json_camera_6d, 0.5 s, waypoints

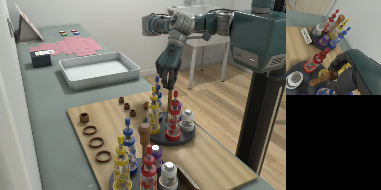R 103 -39 948, 0 88 47, -49 41 -77, 18, tips 15 29 124, 24 61 125, 6 62 125, -10 43 56, -22 41 51. Base. Camera 621, 0 -88 -47
{"arm": {"position": [0.103, -0.039, 0.948], "rotation": [0.870, 0.233, -0.434, -0.492, 0.407, -0.770], "gripper": 0.018, "thumb": [0.015, 0.029, 0.124], "index": [0.024, 0.061, 0.125], "middle": [0.006, 0.062, 0.125], "ring": [-0.010, 0.043, 0.056], "little": [-0.022, 0.041, 0.051]}, "base": [0.000, 0.000, 0.000]}

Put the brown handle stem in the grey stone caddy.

{"arm": {"position": [0.105, -0.033, 0.948], "rotation": [0.870, 0.232, -0.434, -0.492, 0.409, -0.769], "gripper": 0.003, "thumb": [0.016, 0.046, 0.119], "index": [0.022, 0.052, 0.123], "middle": [0.006, 0.055, 0.122], "ring": [-0.010, 0.042, 0.056], "little": [-0.021, 0.041, 0.052]}, "base": [0.000, 0.000, 0.000]}
